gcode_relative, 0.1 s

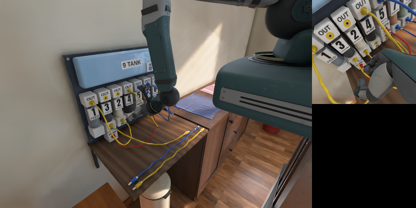R 500 193 195, 39 78 -49, 68 -60 -42, 11, tips 17 29 106, 17 65 107, 6 44 74. Camera 13 476 550, 64 -62 -45, -70 -71 -2

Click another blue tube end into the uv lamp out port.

G91 G1 X-18.1 Y-5.1 Z-1.9 A-5.1 B-4.2 C4.5 S10.7
